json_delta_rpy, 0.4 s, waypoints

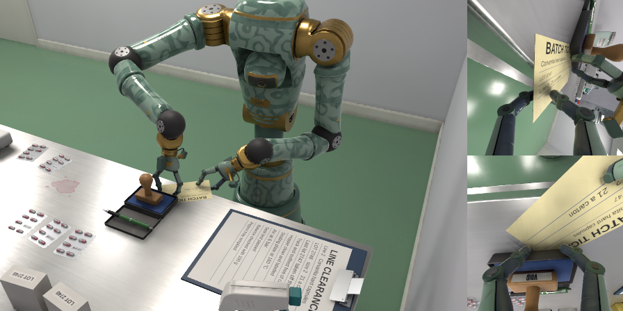R 422 -94 913, 26 0 -97, 1 100 0, 33, tips 0 -22 96, 0 22 96. L 351 -38 900, 53 -69 -50, 31 -39 87, 10, tips 0 10 97, 0 -10 97. Camera 1062 429 1576, -73 -38 -57, -46 89 -1

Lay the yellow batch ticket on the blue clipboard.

{"right": {"position": {"x": 1.6, "y": -0.3, "z": 0.2}, "rotation": {"roll": -0.1, "pitch": 0.3, "yaw": 0.5}, "grip": 0.40, "thumb": {"thumb_x": 0.0, "thumb_y": 0.1, "thumb_z": 0.0}, "index": {"index_x": 0.0, "index_y": 0.2, "index_z": 0.0}}, "left": {"position": {"x": -0.5, "y": -0.1, "z": 0.7}, "grip": 0.01, "thumb": {"thumb_x": 0.0, "thumb_y": -5.1, "thumb_z": 0.0}, "index": {"index_x": 0.0, "index_y": 7.7, "index_z": 0.1}}}
